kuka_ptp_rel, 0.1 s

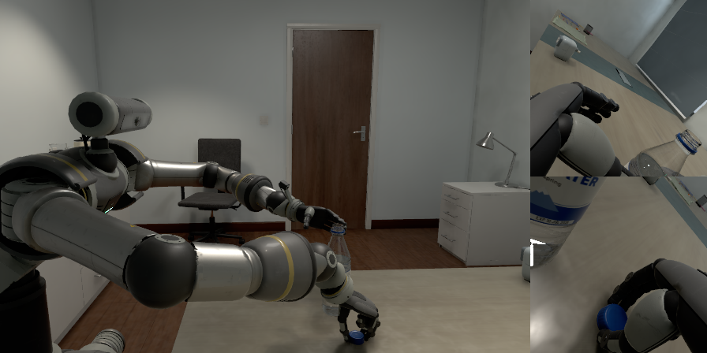R joints 124 41 -98 83 -118 47 -137, 843 -179 12, 0 0 -100, 98 21 0, 25, tips 13 20 104, 19 56 105, 5 57 105, -9 36 47, -18 35 43. L joints 121 46 -92 94 -129 -1 -65, 821 40 178, 6 -98 -18, -100 -6 0, 81, tips 12 11 103, 18 -88 105, 3 -89 105, -10 -90 102, -24 -88 86. Torso joints 80. Camera 625 -847 466, 4 98 -17, 100 -5 0

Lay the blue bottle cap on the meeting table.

R: GRIP(9.9)
R: SET_thumb({thumb_x -1.0, thumb_y -8.0, thumb_z 2.0})
R: SET_index({index_x 0.0, index_y 3.0, index_z 0.0})
R: SET_middle({middle_x 0.0, middle_y 4.0, middle_z 1.0})
